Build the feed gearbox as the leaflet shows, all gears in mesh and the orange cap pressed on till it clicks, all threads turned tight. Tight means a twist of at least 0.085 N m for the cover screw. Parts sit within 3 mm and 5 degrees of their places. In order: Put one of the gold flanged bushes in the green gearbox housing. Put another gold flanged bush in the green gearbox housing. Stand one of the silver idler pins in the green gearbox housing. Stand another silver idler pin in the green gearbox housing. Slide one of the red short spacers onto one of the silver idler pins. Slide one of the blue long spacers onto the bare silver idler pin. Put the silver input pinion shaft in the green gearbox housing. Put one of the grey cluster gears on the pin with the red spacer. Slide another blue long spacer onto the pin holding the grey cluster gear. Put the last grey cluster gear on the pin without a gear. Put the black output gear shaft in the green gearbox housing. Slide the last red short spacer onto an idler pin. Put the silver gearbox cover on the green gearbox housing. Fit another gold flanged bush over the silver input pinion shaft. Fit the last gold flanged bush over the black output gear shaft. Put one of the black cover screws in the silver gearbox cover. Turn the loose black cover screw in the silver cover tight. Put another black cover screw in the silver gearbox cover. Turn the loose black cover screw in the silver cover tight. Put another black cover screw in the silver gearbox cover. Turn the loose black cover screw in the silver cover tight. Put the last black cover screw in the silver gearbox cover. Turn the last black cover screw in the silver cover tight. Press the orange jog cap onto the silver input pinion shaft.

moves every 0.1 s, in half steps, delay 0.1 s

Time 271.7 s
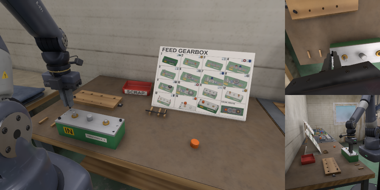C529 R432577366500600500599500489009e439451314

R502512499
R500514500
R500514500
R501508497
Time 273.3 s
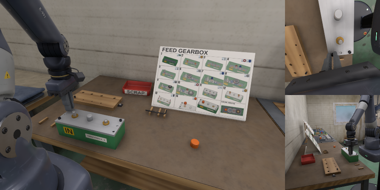C529 R432581366500600500478500403009e438452318

R501504497498610501500
R501504497499610503500
R501504497501612502500
R501504497500610500500
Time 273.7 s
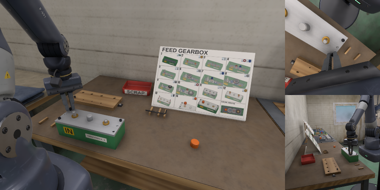C529 R432581367500600500413500451009e438452318

R501504497498610501500
R501504497499610503500
R501504497501610502500
R501504497500610500500
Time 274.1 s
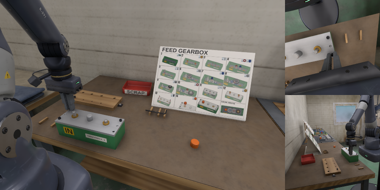C529 R432581367500600500405500531009e438453318

R501504497498612501500
R499504498499610503500
R499504498501610502500
R499504498500612500500
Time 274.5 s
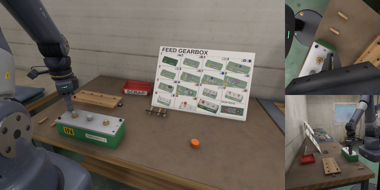C529 R433581367500600500459500591009e438453318

R499504498500610500500
R499504498501610502500
R499504498501610502500
R499504498501610502500
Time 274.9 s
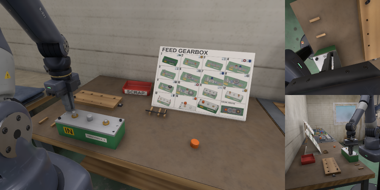C529 R433581366500600500540500592009e438453318

R499504498500610500500
R499504498500602500500
R499504498501564502500
R500504500501524502500
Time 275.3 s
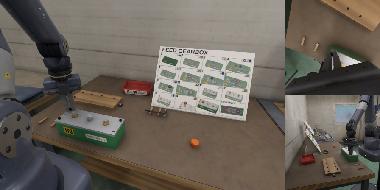C529 R432581366501600500592499540009e438453318

hold
hold
R500502500498500501510
R500502500498500501508
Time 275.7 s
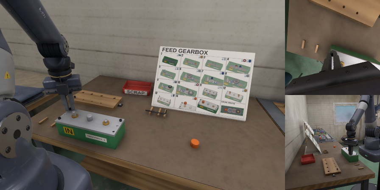C529 R432581366500600500594500535009e438453318

hold
hold
hold
hold
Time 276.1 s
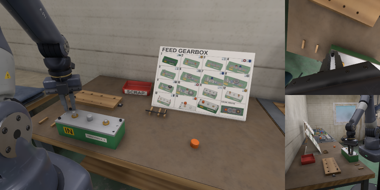C529 R432581366500600500594500535017e438453318

R501500497502476499500
R501500497502432499500
R502500499500400500500
R502500499500392500500
